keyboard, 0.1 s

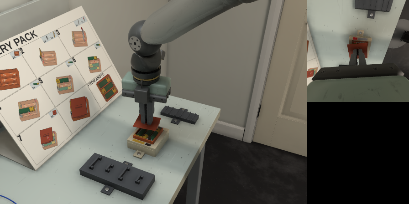R -18 510 667, 0 100 1, 96 0 -29, 5. Camera 1387, 0 57 82, 100 0 0

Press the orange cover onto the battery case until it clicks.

> f3 s2 e1 x5
